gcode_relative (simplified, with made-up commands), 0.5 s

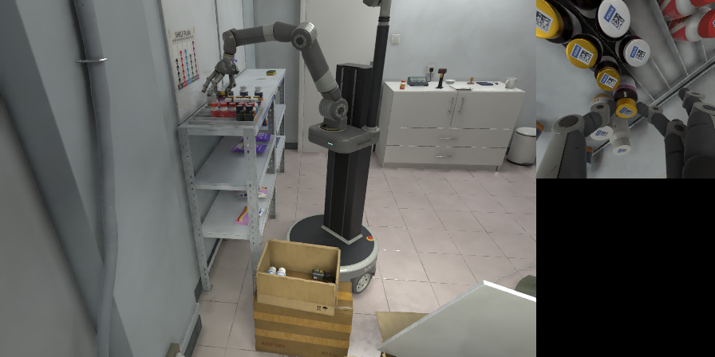R 452 -460 1193, 22 -16 -96, 98 5 21, 29, tips 0 -26 176, 30 95 176, 0 26 178, -30 95 175. Base. Camera 1325 1140 1577, -53 -72 -46, -80 60 -3

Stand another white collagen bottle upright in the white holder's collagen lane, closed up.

G91 G1 X8.0 Y11.4 Z-16.3 A-7.0 B6.9 C-0.4 S14.4
